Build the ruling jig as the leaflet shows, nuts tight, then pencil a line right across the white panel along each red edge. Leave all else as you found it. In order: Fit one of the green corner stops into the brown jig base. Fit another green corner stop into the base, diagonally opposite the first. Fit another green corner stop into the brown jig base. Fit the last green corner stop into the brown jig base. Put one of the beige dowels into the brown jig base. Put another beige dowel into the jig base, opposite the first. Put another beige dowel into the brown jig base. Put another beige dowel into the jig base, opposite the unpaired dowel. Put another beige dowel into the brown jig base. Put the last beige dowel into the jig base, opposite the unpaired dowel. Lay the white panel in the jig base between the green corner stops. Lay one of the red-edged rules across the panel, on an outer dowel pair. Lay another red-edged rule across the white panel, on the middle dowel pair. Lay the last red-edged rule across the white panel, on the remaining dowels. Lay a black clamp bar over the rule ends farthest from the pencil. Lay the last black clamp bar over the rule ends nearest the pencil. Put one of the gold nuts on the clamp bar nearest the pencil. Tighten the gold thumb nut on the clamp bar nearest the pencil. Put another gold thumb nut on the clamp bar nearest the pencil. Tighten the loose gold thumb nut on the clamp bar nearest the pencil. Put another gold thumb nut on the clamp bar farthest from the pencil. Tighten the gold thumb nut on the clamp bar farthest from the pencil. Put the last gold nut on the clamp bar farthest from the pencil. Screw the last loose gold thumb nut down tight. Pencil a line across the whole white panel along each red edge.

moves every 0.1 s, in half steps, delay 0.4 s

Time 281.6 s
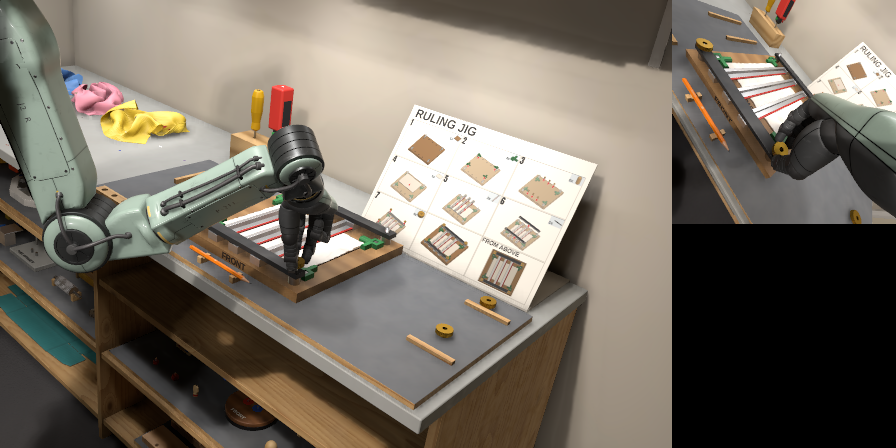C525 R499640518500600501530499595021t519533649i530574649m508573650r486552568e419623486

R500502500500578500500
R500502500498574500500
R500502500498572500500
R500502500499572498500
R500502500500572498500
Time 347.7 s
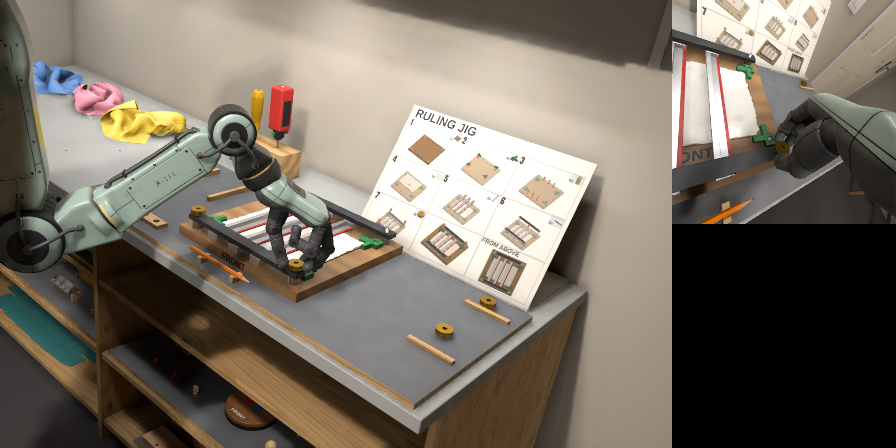C525 R498642518499600501600501509020t515537648i532574650m508578650r487550569e398626488

R500486498t501493500i499506500m500506499r500499502
R502474499t503491501i499511501m500508500r500499505
R529464491500498500500t504489501i498513501m500510500r500499506
R563462479500496500500m500506500r500499506
R590472469500494500500i500504500m500502500
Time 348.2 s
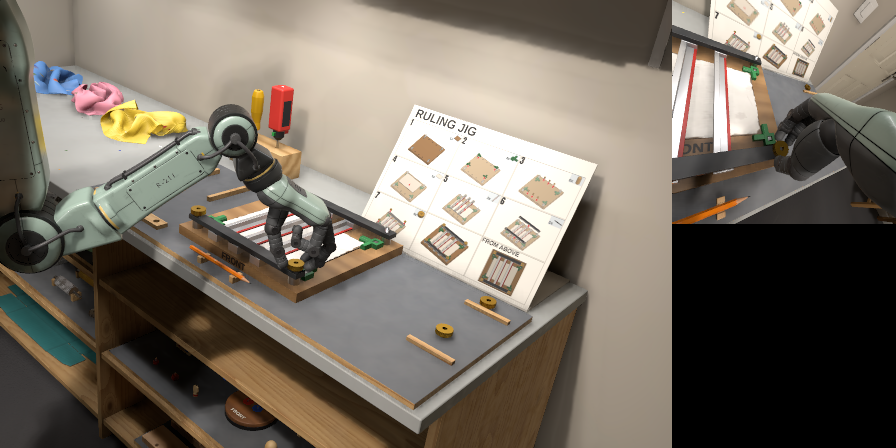C525 R498641517499600500598501517026t515534647i532577649m509581650r487550571e398626487

R606486462500492500500t501498500i500501500
R611498460500492498500r500500501
R611506460500494498500
R611512460501494496500
R613518460501494496500
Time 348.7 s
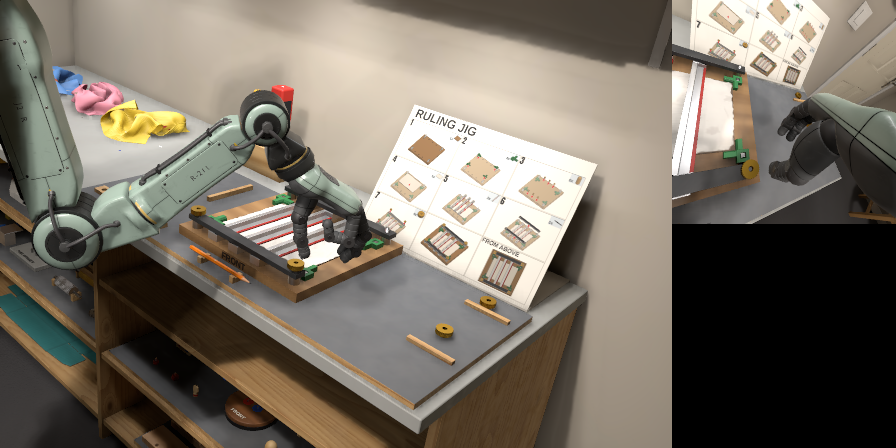C525 R514633512499600500598501521049t519522648i531590650m509591650r487548579e413624489

R609526461499494496500
R604530462499494496500
R593530467501494496500
R577526474501496496500
R548518483
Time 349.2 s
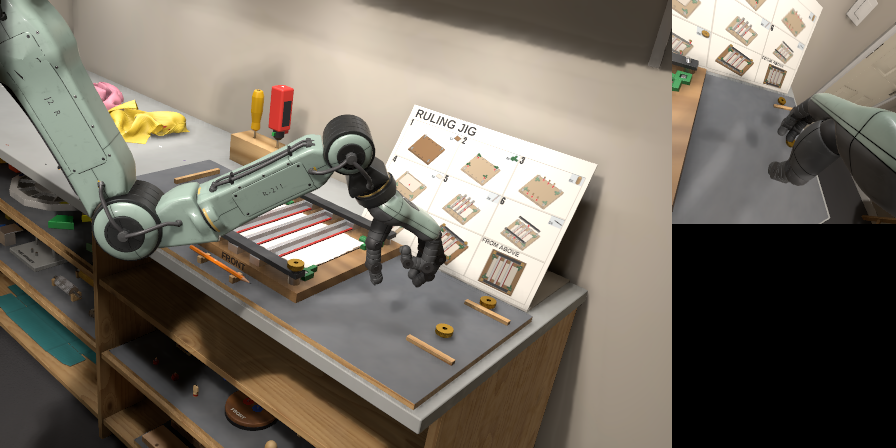C525 R544636501499600501596501527050t519522648i531591650m509590650r487548579e437616487

hold
R500502500499500496500
hold
Ri500499500m500499500
R499516504t500504500i500495500m500496500
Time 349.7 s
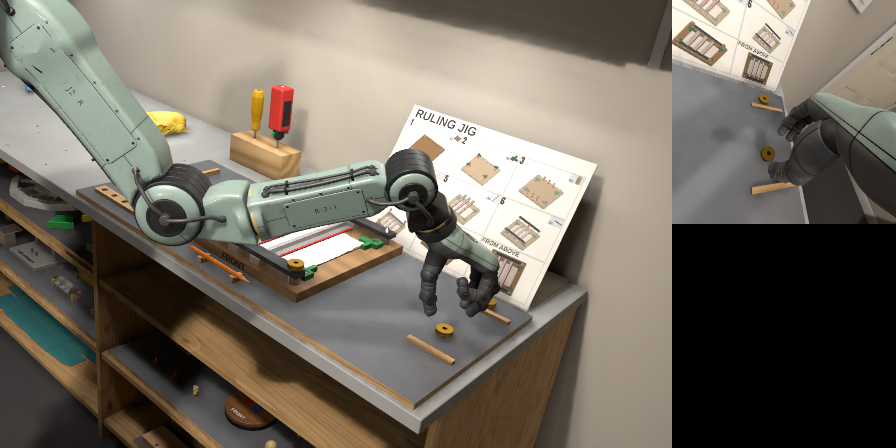C525 R564642494500600501595500531050t519522648i531591650m509590650r487548579e453606483

R498536508t500505500m500495500
R496544509i500495500m500495500
R497538505t500504500i500495500m500495500
R500528502t500503500i500495500m500495500
R500518500500500498500t500504500i500494500m500495500
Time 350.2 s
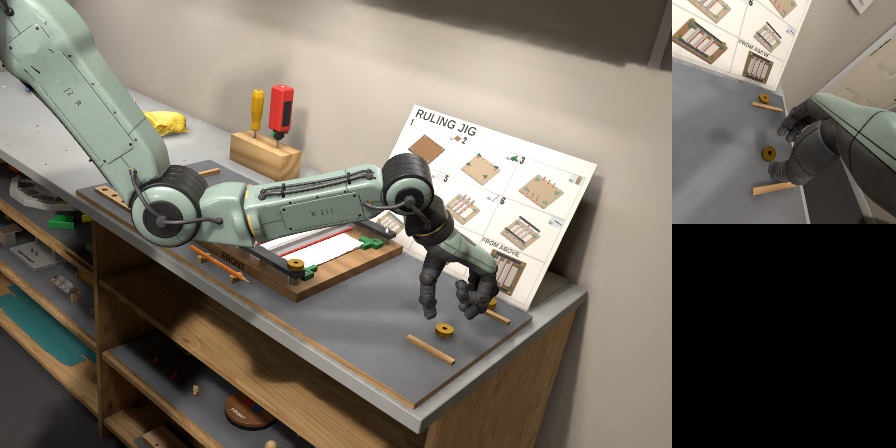C525 R564645494501600501595499531045t519523648i531588650m509588650r487548579e452606483

Rt500504500i500494500m500495500
R498502500t500504500i500494500m500495500
R500500500t500504500i500494500m500495500
Rt500504500i500494500m500494500
Rt499500500i500499500m500499500
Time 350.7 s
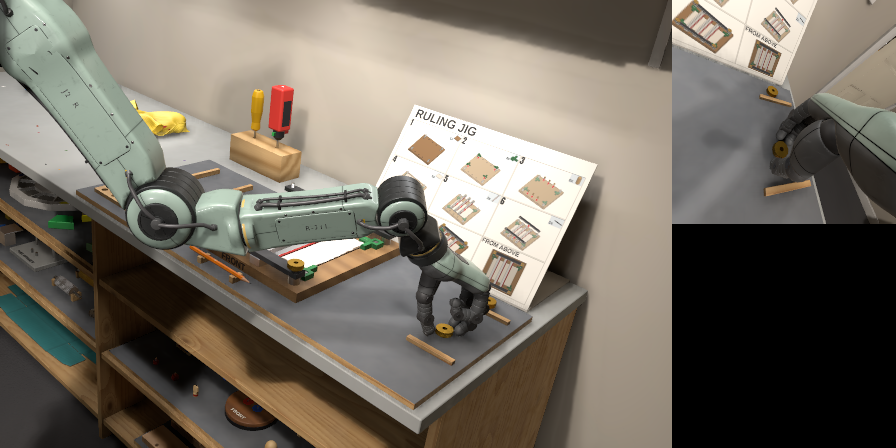C525 R563653495502600501595498531031t519529649i531580650m509580650r487548579e450608484

Rt500505499i500498499m499498499
Rt501511497i499496498m499496497r500500497
Rt501514497i499494498m499494497r500500496
Rt501512497m500495498
Rt501513497i499493498m500494498r500500497
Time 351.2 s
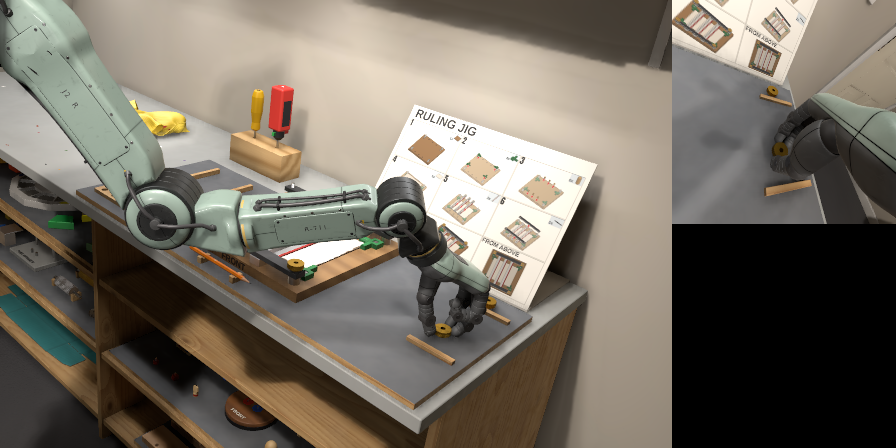C525 R563653495502600501595498531024t519531649i531574651m509575650r487548579e450608484

Rt501512497r500500497
Rr500500497
R500490500r500501497
R500476502r500501497
R493464529500486500500
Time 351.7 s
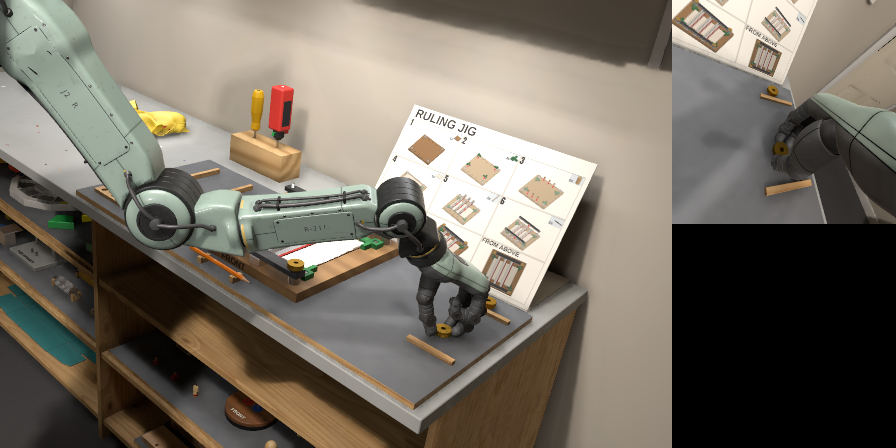C525 R563653495502600501595498531021t519534648i531573650m508575649r487548575e450608484

R479458567500466500500r500501497
R472458596500452500500
R468458612500446502500
R464462619500442502500r499502499
R464466621501440502500
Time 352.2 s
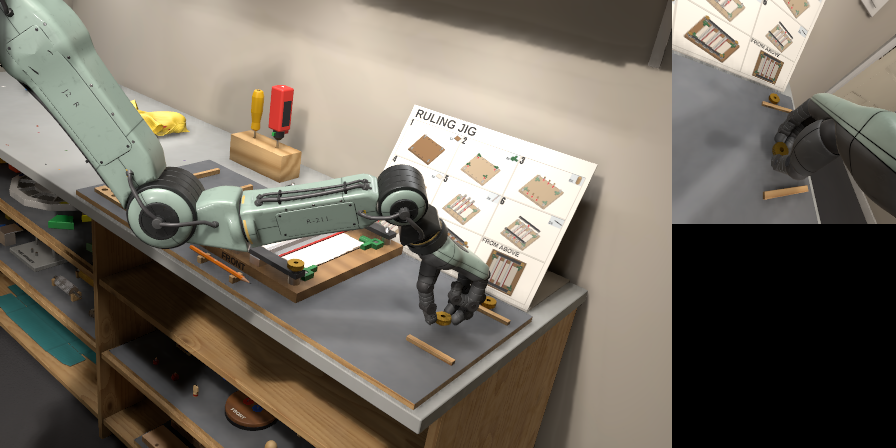C525 R563648498502600501594498535021t519534648i531573650m508575649r487549570e450608484

R463472623501440502500
R463478625502438500500
R463486625502438500500
R463492625501438502500
R467504607501446502500
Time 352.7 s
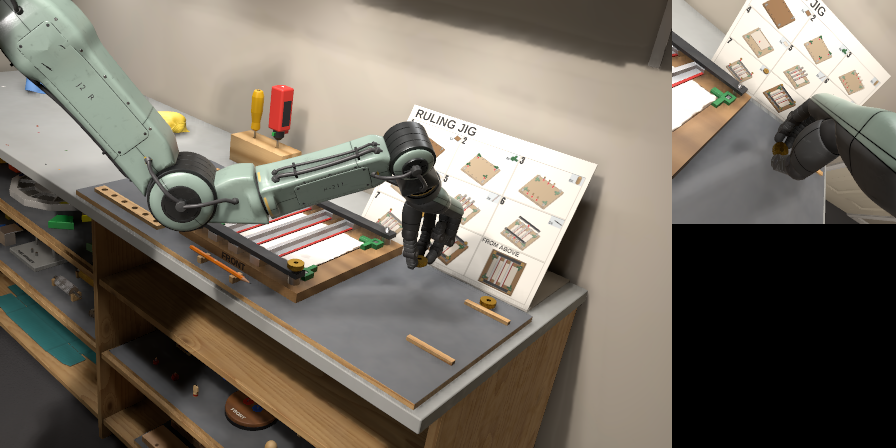C525 R554638527502600501565498576021t519534648i531573650m508575649r486552568e455604492

R475516584502458500500
R483516551502476500500
R493506521502490500500
R497502503502498500500
hold
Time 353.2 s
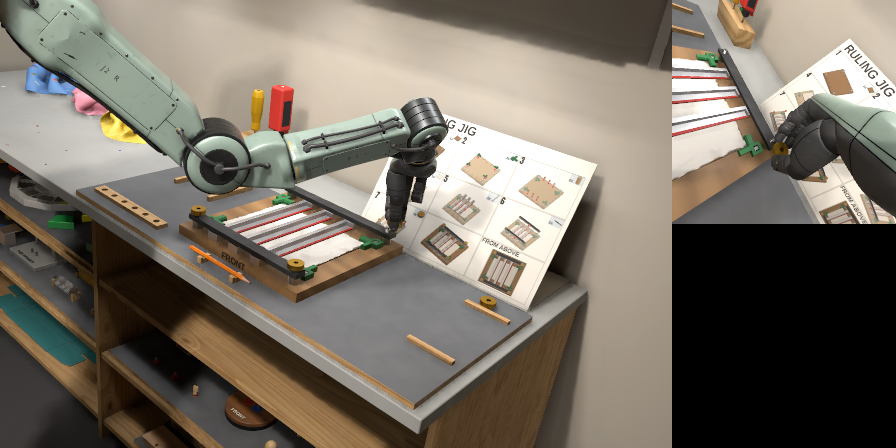C525 R544636562501600501510499599021t519534648i531573650m508575649r486552568e464594506

R500500498
hold
hold
R502500500
hold
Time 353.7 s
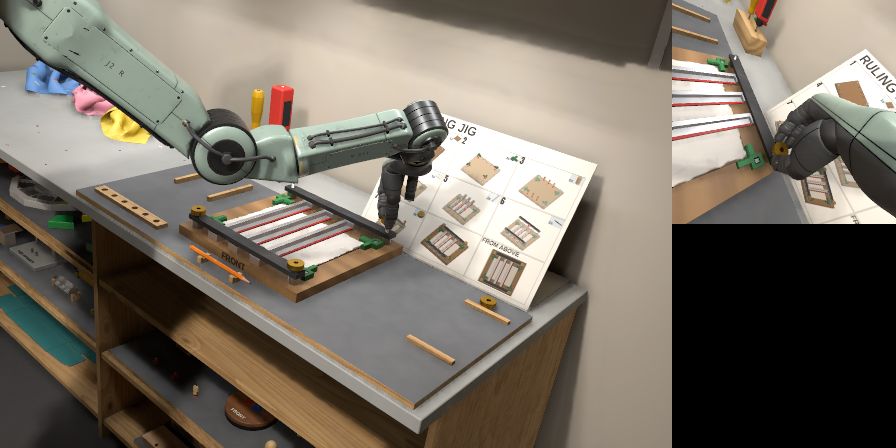C525 R542637566500600502503498600021t519534648i531573650m508575649r486552568e465591509

hold
R500504502498500500500
R499508504496500501500
R501506502
R502504500
hold
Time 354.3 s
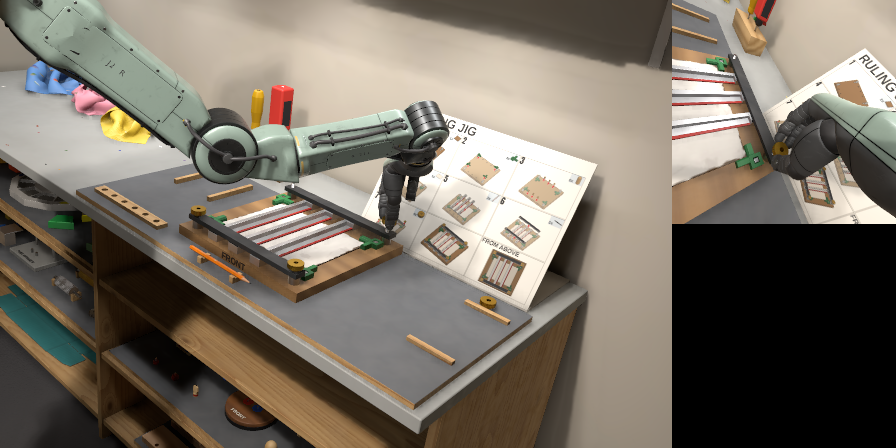C525 R543637566500600502503498600021t519534648i531573650m508575649r486552568e466590509

R500502502
R498502501
hold
R496502499
R499500498
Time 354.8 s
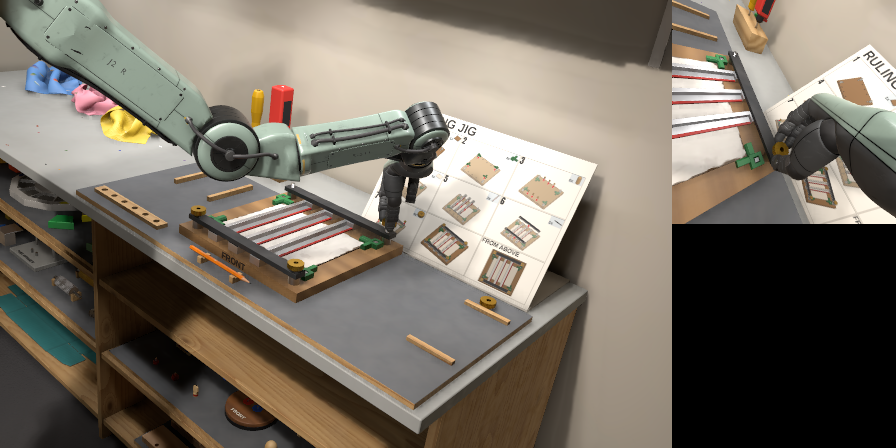C525 R543639567500600500503500600021t519534648i531573650m508575649r486552568e466590510

R503500497
R504500499
R502502500
R500506500
hold
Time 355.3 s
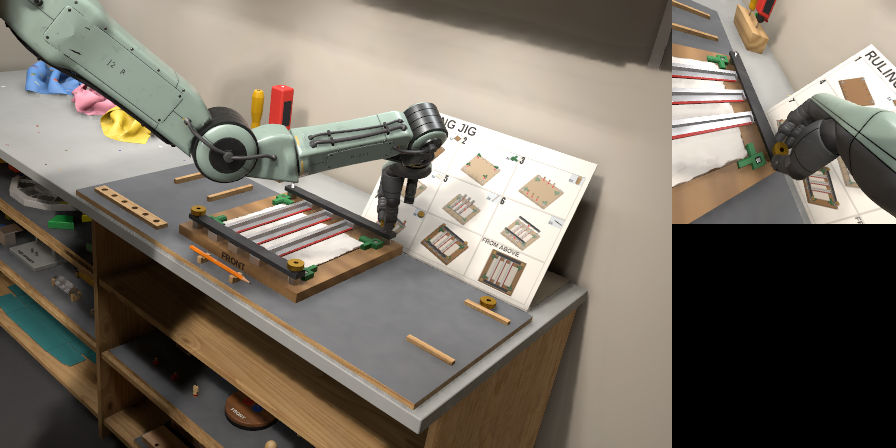C525 R542639567500600500503500600021t519534648i531573650m508575649r486552568e466590510

R500502500
hold
hold
R500500500500516500500
R500502500500534500500
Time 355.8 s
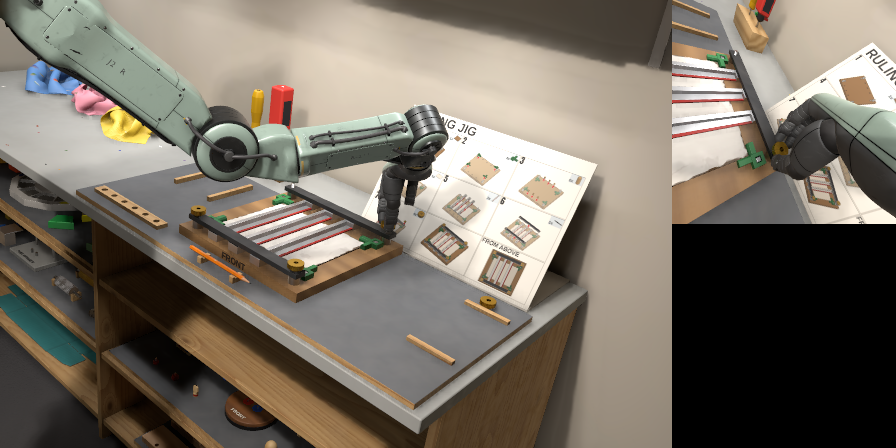C525 R543640567500600500503500600021t519534648i531573650m508574649r486552568e466590510

R502502500500552500500i498493498m500495499
R502502500498564500500
R500502500499570498500
R502502500500572498500
R502502500500572500500
R502502500498570500500
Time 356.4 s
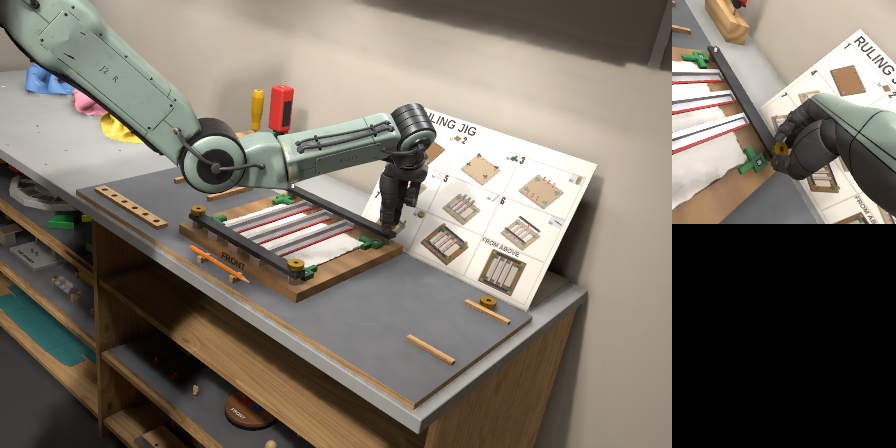C525 R543640567499600500520500598021t519534648i531573650m508574649r486552568e460596509

R500502500498568500500
R500502500498568500500
R502502500498568500500
R502502500498568500500
R500502500498568500500
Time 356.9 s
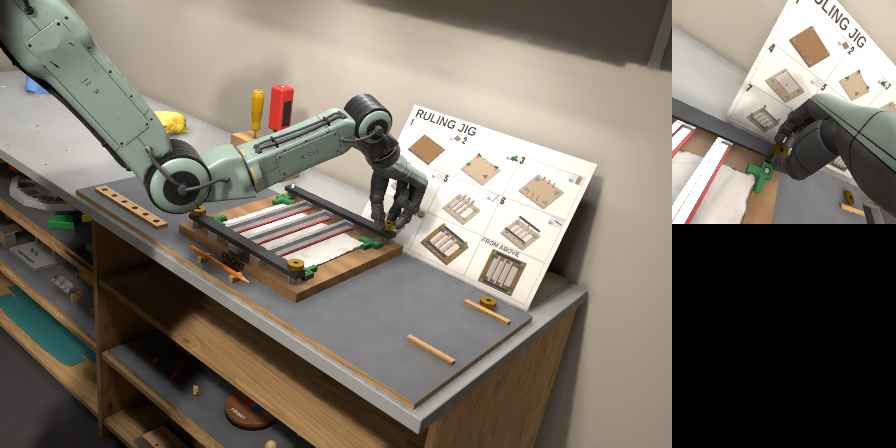C525 R543640567500600501580500559021t519533648i530573650m508574650r486552568e447606511

R500502500498572500500
R500502500498574500500
R500502500500574500500
R502502500500574500500
R502500500498570501500
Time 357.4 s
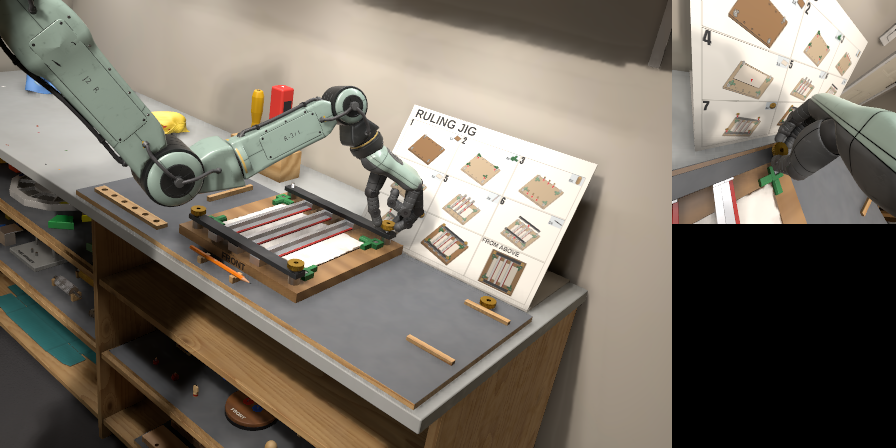C525 R543640567500600500600500498021t519533648i530573650m508574650r486552568e443606518

R500500500498564501500
R500500500500542502500t503514497
hold
R500500500500502500500
hold
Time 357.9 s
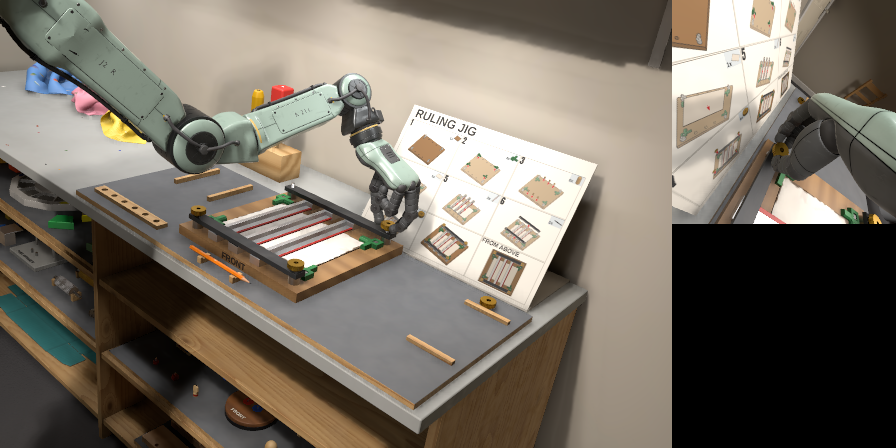C525 R543640567501600500576500435021t518533648i530573650m508574650r486552568e450595531

Rt502512497i499495498m500496498
R500502502501496502500t501505499i500498499m500498499
R498504501501488502500t500499500i500501500m500500501
R498502501501474502500m500501500
R498500501502458500500t500499500
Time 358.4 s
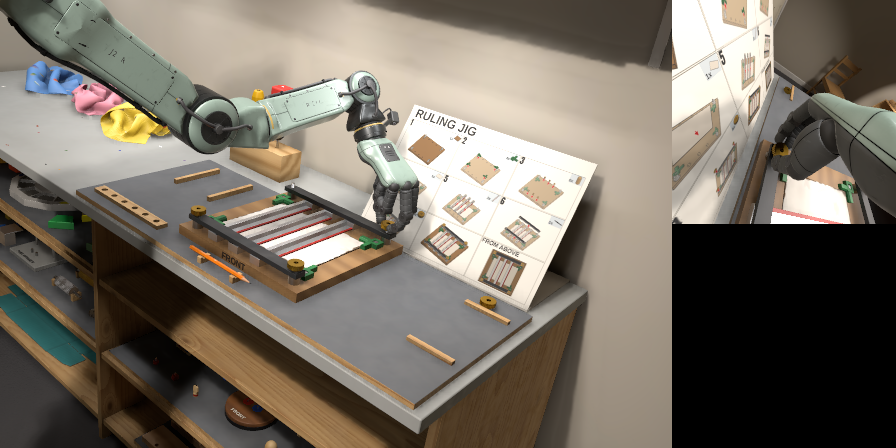C525 R543640566501600500562499422021t519533649i530573650m508574650r486552568e453589535

R498498501502442500500t500499500i499500500
R498498501500430500500t500497500i500501500m500502500
R498498500500426500500t500496500i500503500m500504500
R498498500502426500500t500497500i500502499
R500500500502428500500t499500500
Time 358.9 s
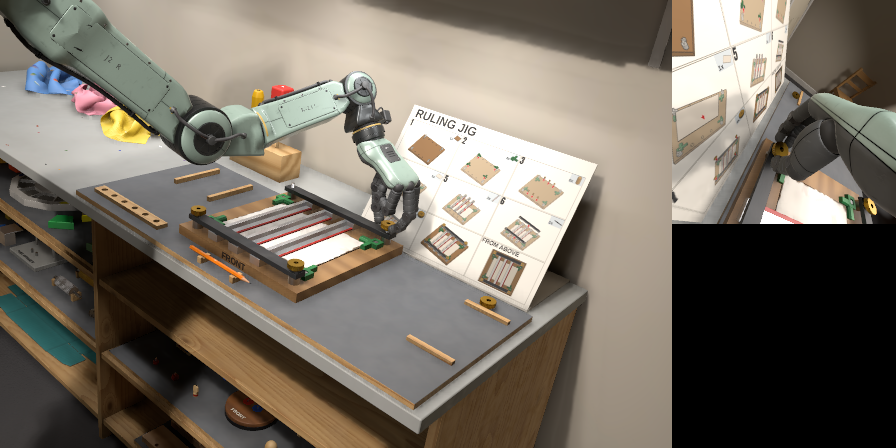C525 R543640567499600500576501435024t519532649i530575650m508576650r486552568e450594531

R500500498502430499500t500501500i500501500r500499501
R500500498502430499500t500502500i500502500m500501500r500499503
R500500498502432500500r501498507
R500500498502432500500t501501500r501497508
R502500499502432500500r500498507
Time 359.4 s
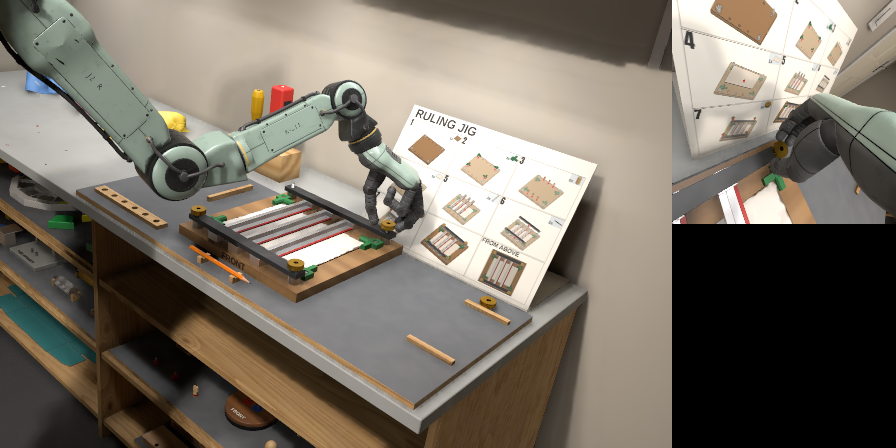C525 R543640567498600499600502497032t519529649i530578650m508580650r486552568e443606519

R500500498501434502500i501501500r500499505
R500502498501432502500t500501500
R502502499502430500500
R502502499501430502500r500500501
R500502498501428502500
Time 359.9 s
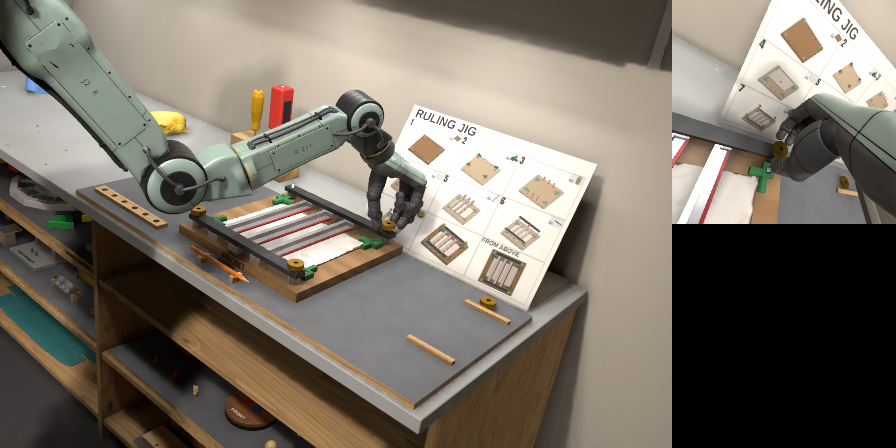C525 R543640567500600499581501559031t519530649i530580650m508581650r487548576e446606511

R500502498501434502500
R500500498500462502500
hold
R498500500
R500500500502500500500
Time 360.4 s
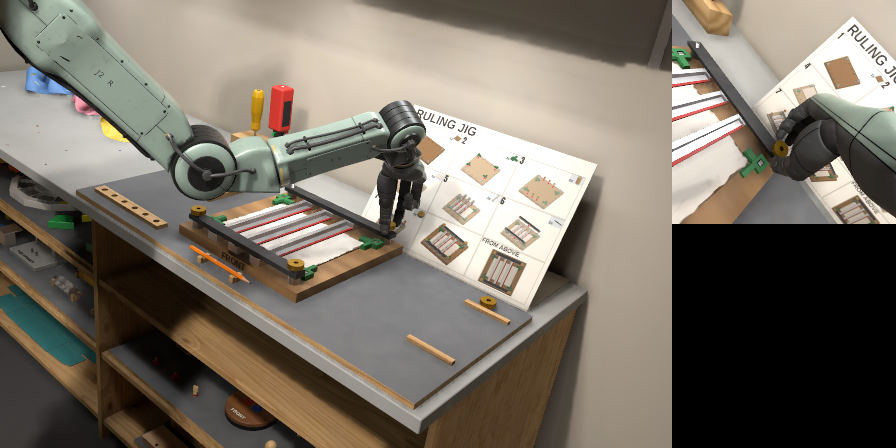C525 R543640566500600499526501596031t519531649i531581650m508581650r487548580e459597509

hold
hold
R498500500498504500500t500502500i500499500m500497499
R498500500498508500500t500505500i500496500m500494499
R498500500500512500500
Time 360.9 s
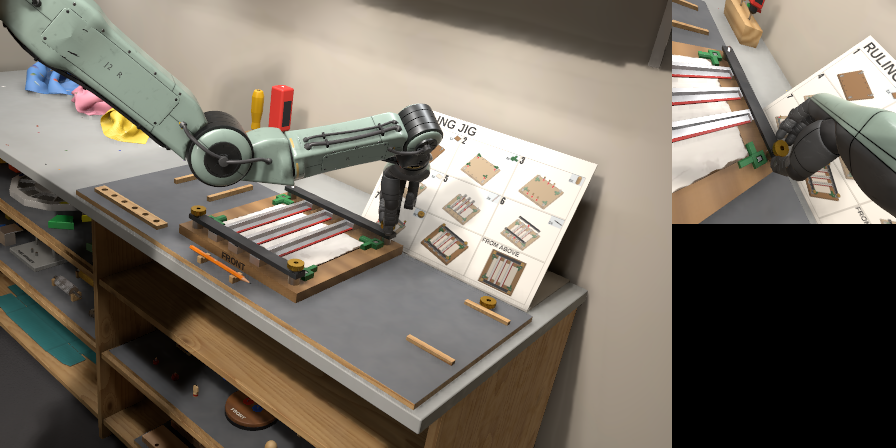C525 R543641566500600499510501600031t519531649i531581650m508581650r487548580e464592509

R500500500500518500500t500504500i500496500
R500500500500530500500t500501500i499500500m500499500
R500500500500544500500t501505499i499499500m500498499r500500498
R500500502500558500500t501509497i499497499m500496498r500500496
R498500501500568500500t502510497i499495499m500495498
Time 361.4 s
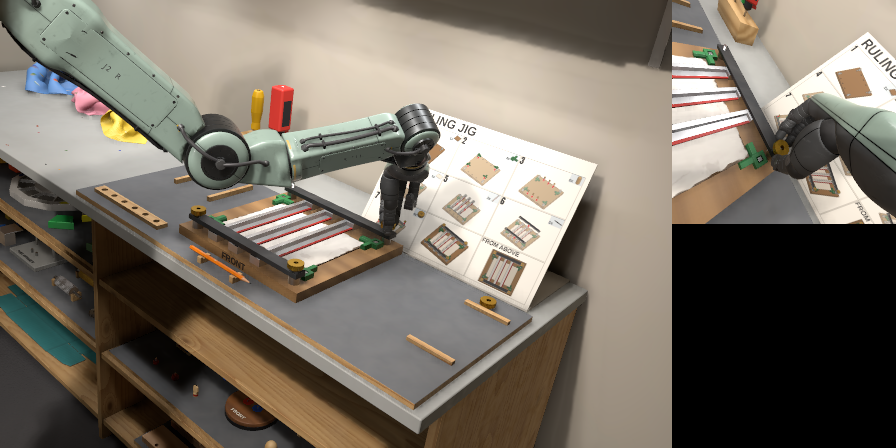C525 R543641566500600499514501599025t519534649i531579650m508578650r487548580e462594509

R498500501500570500500t502511497m500495498r500500496
R500500502498568500500r500500497
R500500502498568500500t502511497i500494498m499494498r500500497
R500500502499568498500r500501497
R500500502499568498500r500501497
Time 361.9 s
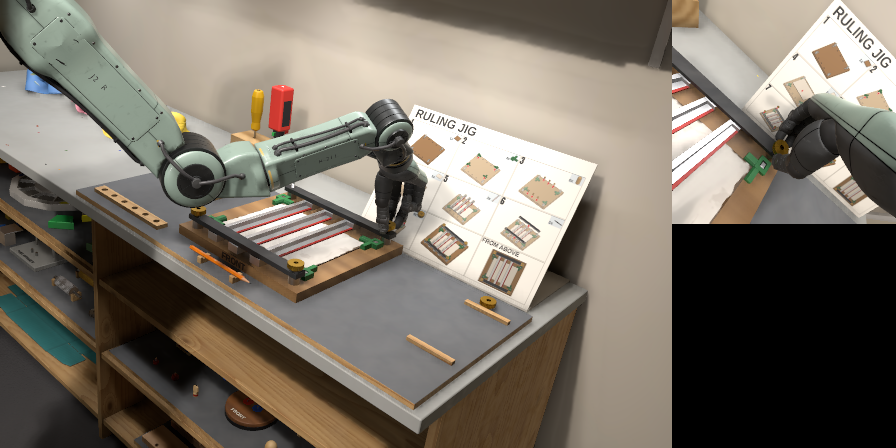C525 R543641566499600499557501582022t519536648i531578650m508577649r487548576e452603509

R500500502498568500500
R499500504498570500500t502512497i499496499r500501497
R501500504498570500500
R501500502498570500500
R501498502498574500500r500502499
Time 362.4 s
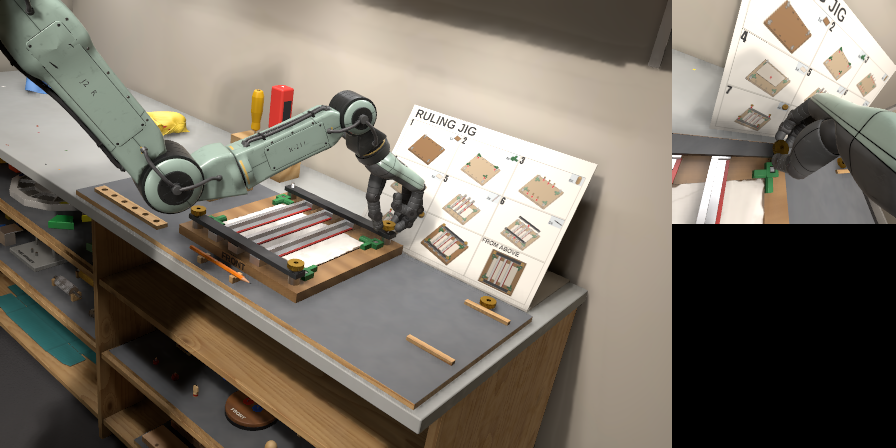C525 R543641566499600500593501536021t519536648i531576649m508576649r487549572e443608514

R501500502498576501500
R501500502498574501500
R501498502498568500500
R501498502498554500500
R502498500500528502500
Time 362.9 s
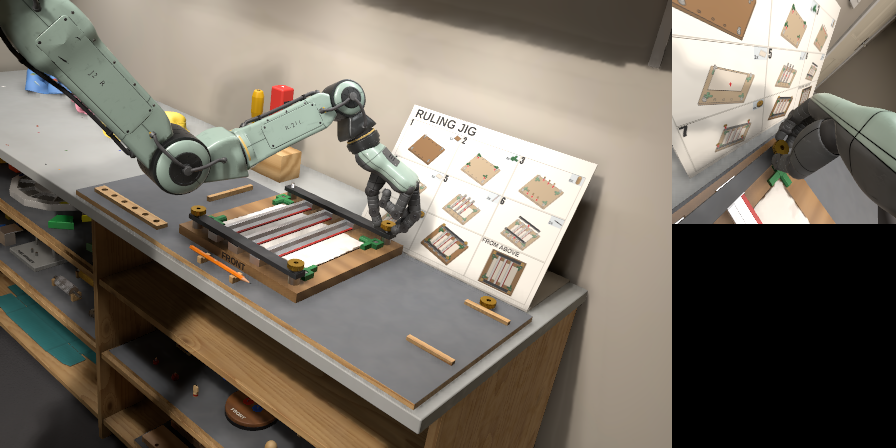C525 R543641566499600501596501471021t519536648i531577649m507576649r487550568e445602524

hold
hold
hold
R502498500498494500500t501507498i499497499m500497499
R502498500498486500500t500501500i500499500m500499500
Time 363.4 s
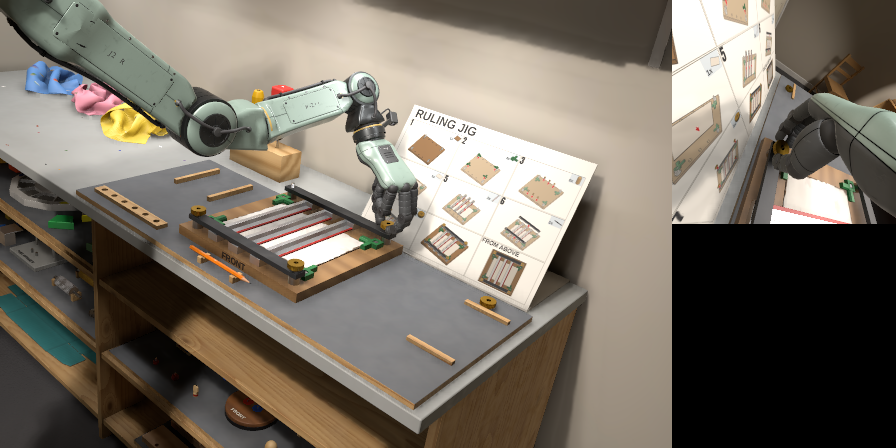C525 R543641567500600501562501422021t518536648i531577649m507576649r486552568e453590534

R500496500500470500500t500499500i500501500m500501500
R500496500501454502500
R500496500500440502500t500499500i500502500m500501500
R500496500500428500500m500501500
R498498500500426500500t500499500i500502500m500502500
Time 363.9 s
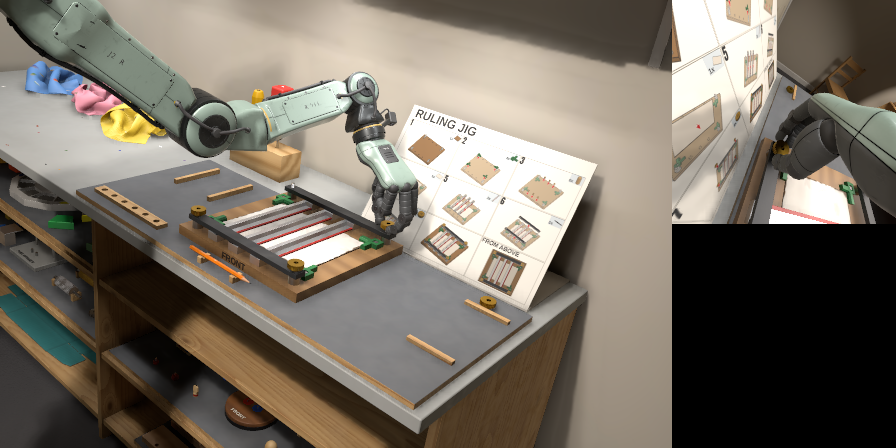C525 R543641567500600501565501424022t519535648i531577649m507576649r486552568e452591534

R499500498500426500500i500501500
R500502498502428500500m500502500r500499502
R500502498502430500500t500499500i500501500r500498506
R498502500502430500500
R498502500502430500500m501501500r500499506
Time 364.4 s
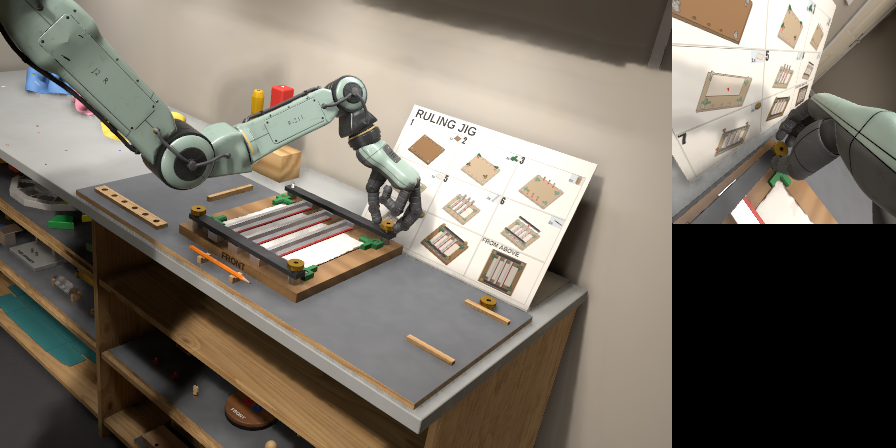C525 R543640567499600500596501472026t519533648i531579649m507578650r486552568e445603523

R499502498502432500500t501499500r500499505
R500500498501432502500r500499505
R502500499501432502500
R502502499501432502500
R500504500501430502500r500500501
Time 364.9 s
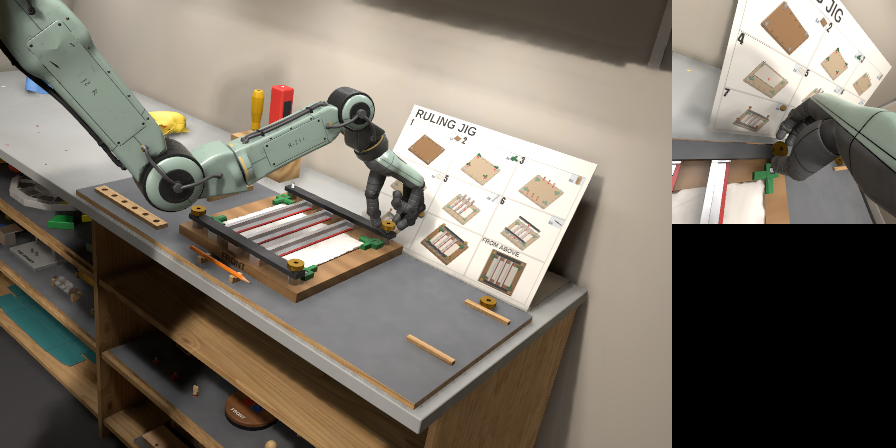C525 R543640567499600499592501539029t519532648i531580649m507580650r487550574e444607513

R500504500501428502500
R500504500501428502500
R500502500501438502500
R498500500501466502500
hold
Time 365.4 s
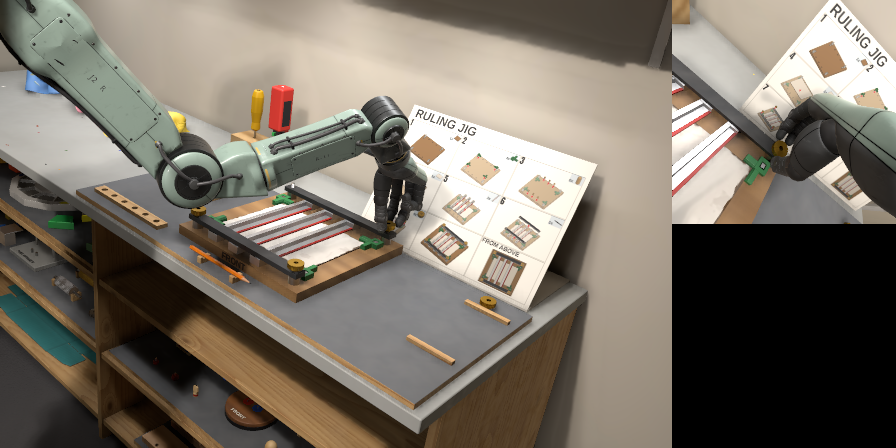C525 R543640566500600498550502587030t520531648i531580649m508581650r487549579e454602509

hold
hold
hold
hold
R500502500
